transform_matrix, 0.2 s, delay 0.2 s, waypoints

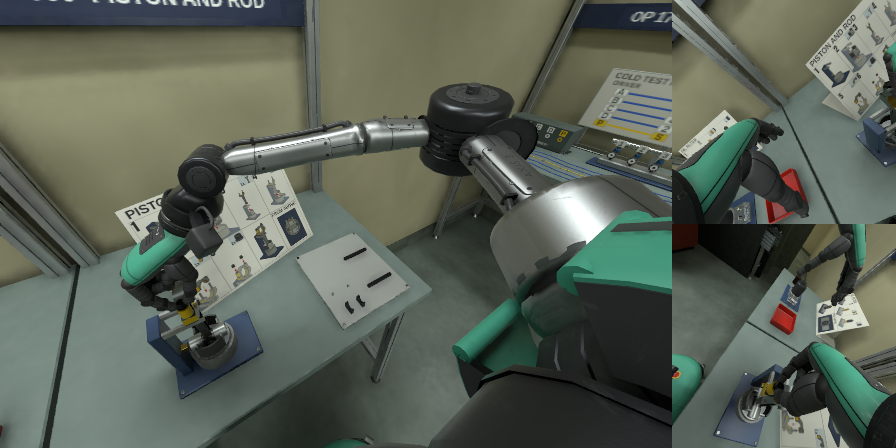R 399 37 233, -1 -1 -100, 12 99 -2, 1, tips 14 35 124, 17 57 125, 6 44 69, -9 40 61, -21 39 55. L 401 270 312, 0 0 -100, -100 0 0, 96, tips 15 12 123, 21 -106 124, 4 -106 125, -13 -107 122, -28 -104 102. Base. Camera 89 -47 578, 63 -42 -65, -54 -84 2
right matrix: -0.993 0.120 -0.014 0.399 0.121 0.993 -0.014 0.037 0.012 -0.016 -1.000 0.233; gripper: 0.001; thumb: 0.014 0.035 0.124; index: 0.017 0.057 0.125; middle: 0.006 0.044 0.069; ring: -0.009 0.040 0.061; little: -0.021 0.039 0.055
left matrix: 0.001 -1.000 -0.002 0.401 -1.000 -0.001 0.000 0.270 0.000 0.002 -1.000 0.312; gripper: 0.096; thumb: 0.015 0.012 0.123; index: 0.021 -0.106 0.124; middle: 0.004 -0.106 0.125; ring: -0.013 -0.107 0.122; little: -0.028 -0.104 0.102
base: 0.000 0.000 0.000

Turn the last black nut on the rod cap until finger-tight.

right matrix: -0.873 0.487 -0.006 0.398 0.487 0.873 -0.009 0.038 0.001 -0.011 -1.000 0.233; gripper: 0.000; thumb: 0.017 0.052 0.118; index: 0.019 0.042 0.119; middle: 0.006 0.044 0.067; ring: -0.010 0.040 0.060; little: -0.021 0.039 0.054
left matrix: 0.001 -1.000 -0.001 0.401 -1.000 -0.001 0.000 0.271 0.000 0.001 -1.000 0.312
